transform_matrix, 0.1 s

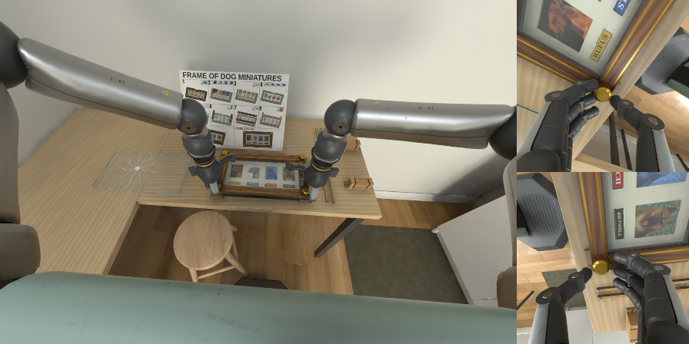R 481 -146 58, 2 1 -100, 100 -3 2, 31, tips 0 -25 144, 23 25 147, 0 23 146, -23 22 146. L 473 185 57, 3 1 -100, -90 -43 -3, 19, tips 0 20 144, 23 -15 147, 0 -17 147, -23 -12 146. Base. Head 4 54. Camera 128 5 646, 58 4 -82, 7 -100 0
right matrix: 0.032 0.999 0.023 0.481 0.999 -0.033 0.015 -0.146 0.015 0.022 -1.000 0.058; gripper: 0.031; thumb: 0.000 -0.025 0.144; index: 0.023 0.025 0.147; middle: 0.000 0.023 0.146; ring: -0.023 0.022 0.146
left matrix: 0.429 -0.903 0.027 0.473 -0.903 -0.429 0.014 0.185 -0.001 -0.030 -1.000 0.057; gripper: 0.019; thumb: 0.000 0.020 0.144; index: 0.023 -0.015 0.147; middle: 0.000 -0.017 0.147; ring: -0.023 -0.012 0.146
base: 0.000 0.000 0.000
head: 0.070 0.951

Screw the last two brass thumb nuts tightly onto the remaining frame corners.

right matrix: -0.294 0.956 0.024 0.483 0.956 0.293 0.023 -0.146 0.015 0.030 -0.999 0.059; gripper: 0.033; thumb: 0.000 -0.026 0.145; index: 0.023 0.024 0.146; middle: 0.000 0.024 0.147; ring: -0.023 0.023 0.146
left matrix: 0.702 -0.712 0.020 0.470 -0.713 -0.701 0.022 0.183 -0.001 -0.029 -1.000 0.060; gripper: 0.032; thumb: 0.000 0.026 0.144; index: 0.023 -0.025 0.146; middle: 0.000 -0.025 0.146; ring: -0.023 -0.021 0.146
head: 0.068 0.950
